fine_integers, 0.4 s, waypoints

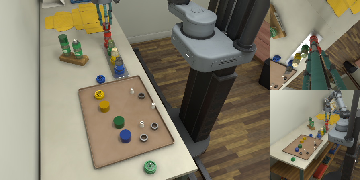R 402 -424 163, 0 0 -100, -9 -100 0, 46. Base. Camera 588 718 766, -21 -67 -71, -95 31 0
40219,-42375,16273,31351,-1340,-76,4639,0,0,0

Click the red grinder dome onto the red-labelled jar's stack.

40239,-42401,14101,31345,-1343,-58,3714,1,-8,0
